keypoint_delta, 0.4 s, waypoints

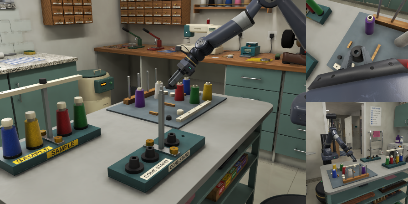R 86 325 1319, -67 73 -8, -12 0 99, 31. Base. Camera 1274, 0 31 95, 100 1 0

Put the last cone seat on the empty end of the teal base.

R499500371525501472517501405 B500500500
